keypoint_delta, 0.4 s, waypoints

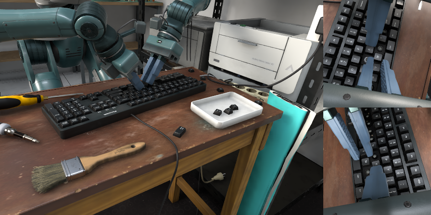R -46 254 575, 45 81 37, 65 -1 -76, 0. L -23 253 621, -39 83 -40, -68 3 73, 15. Base. Camera 289, 3 49 87, 100 -7 0

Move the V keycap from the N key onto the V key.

R501515501497503500497504500 L497499504513499484500497498 B500500500
